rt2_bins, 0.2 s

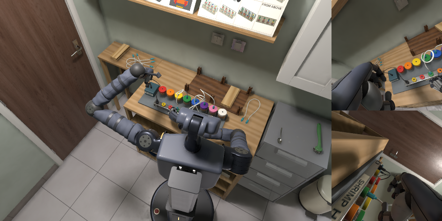R 469 167 972, 99 3 -16, -3 100 0, 15, tips 17 25 107, 17 68 108, 6 43 74, -10 40 66, -21 39 59. L 421 322 1252, 0 1 -100, -100 0 0, 15, tips 17 -26 106, 17 -68 108, 7 -44 74, -10 -41 66, -21 -39 60. Base. Camera -403 -20 2204, 56 17 -81, 26 -97 -3

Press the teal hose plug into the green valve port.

0 128 128 128 128 128 128 215 128 128 128 128 128 128 128 128 128 128 128 128 128 128 128 128 128 128 128 128 128 215 128 128 128 128 128 128 128 128 128 128 128 128 128 128 128 128 128 128
